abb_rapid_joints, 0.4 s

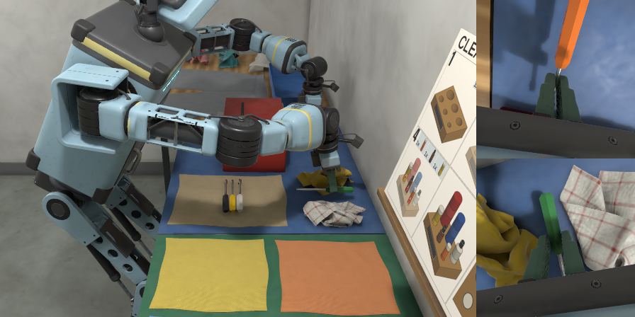R joints 113 12 -95 69 -103 75 -128, 633 -50 52, 22 2 -98, 13 -99 1, 18. L joints 119 52 -104 85 -88 76 42, 565 361 51, 0 -1 -100, 18 -98 1, 5. Torso joints 383. Base. Camera 529 -1213 769, -12 87 -48, 99 14 0
T_ROB_R: MoveAbsJ [113.1,12.3,-95.2,69.2,-103.4,74.6,-128.3], vmax, fine, tool0;
T_ROB_R: g_MoveTo 17.6;
T_ROB_L: MoveAbsJ [119.4,52.0,-104.1,84.5,-87.8,76.5,42.4], vmax, fine, tool0;
T_ROB_L: g_MoveTo 4.9;
Set_torso [383.4];
Set_base [0.0,0.0,0.0];

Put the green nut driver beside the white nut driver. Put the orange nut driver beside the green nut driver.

T_ROB_R: MoveAbsJ [117.4,16.1,-93.8,79.5,-102.6,81.0,-113.6], vmax, fine, tool0;
T_ROB_R: g_MoveTo 0.0;
T_ROB_L: MoveAbsJ [126.7,51.9,-101.2,86.6,-84.4,85.4,38.8], vmax, fine, tool0;
T_ROB_L: g_MoveTo 0.0;
